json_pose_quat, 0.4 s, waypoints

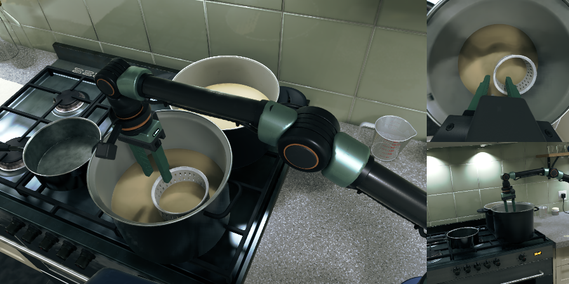R 414 372 175, -7 -7 -100, -74 -66 10, 35. Camera -46 375 751, 64 -17 -75, -35 -93 -8
{"arm": {"position": [0.414, 0.372, 0.175], "rotation": [0.045, 0.912, -0.408, -0.020], "gripper": 0.035}}

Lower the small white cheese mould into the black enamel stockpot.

{"arm": {"position": [0.392, 0.352, 0.258], "rotation": [0.048, 0.912, -0.408, -0.021], "gripper": 0.080}}
